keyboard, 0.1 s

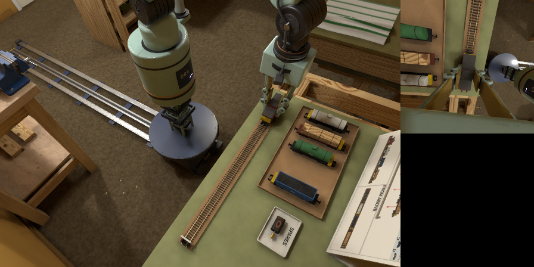R 171 713 578, -6 100 4, -82 -7 57, 34. Camera 760, -9 82 56, 99 11 0

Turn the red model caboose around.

> x5
